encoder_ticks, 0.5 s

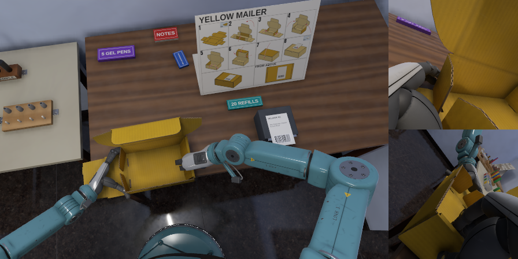R joints 64 49 -95 102 -85 27 122, 406 -116 832, 17 14 -98, -1 99 14, 14, tips 15 33 123, 21 62 125, 4 62 124. L joints 34 44 -81 83 42 19 80, 424 90 799, -2 -93 -37, -100 1 1, 96, tips 15 37 105, 21 -130 107, 5 -130 108. Torso joints 348. Base. Camera 209 -88 1736, 33 -7 -94, -17 -99 1
2773,2609,967,3211,1076,2350,3441,14,15,33,123,21,62,125,4,62,124,2440,2545,1126,2989,2531,2264,2953,96,15,37,105,21,-130,107,5,-130,108,348,0,0,2048

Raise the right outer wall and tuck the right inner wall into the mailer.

2636,2635,1108,3148,1376,2377,3089,0,18,56,115,20,45,119,5,53,121,2437,2543,1130,2989,2533,2262,2950,96,16,36,106,21,-130,107,5,-130,108,348,0,0,2048
